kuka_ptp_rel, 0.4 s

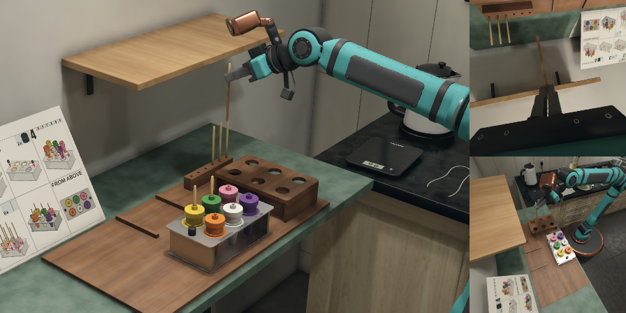R joints -20 -14 95 10 39 -12, 643 235 1247, 78 40 -49, -46 89 0, 5. Camera -778 1282 1885, 72 -54 -43, -58 -81 4

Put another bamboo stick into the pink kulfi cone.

PTP_REL {A1 -6.64, A2 -3.94, A3 6.25, A4 -9.33, A5 -2.80, A6 10.57}
GRIP(0.0)
